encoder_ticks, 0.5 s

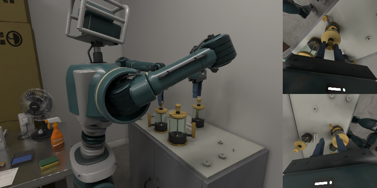R joints 118 26 -107 87 -64 88 125, 486 -108 282, 0 0 -100, -93 -36 0, 37. L joints 104 39 -99 109 -76 81 15, 420 112 198, -2 -11 -99, 80 59 -9, 26. Torso joints 484. Base. Camera -146 -695 487, 46 86 -23, 88 -48 -2
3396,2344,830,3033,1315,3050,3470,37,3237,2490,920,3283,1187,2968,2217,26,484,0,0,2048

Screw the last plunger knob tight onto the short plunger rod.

3396,2344,830,3033,1314,3049,3470,37,3191,2493,967,3280,1156,2997,1500,0,484,0,0,2048
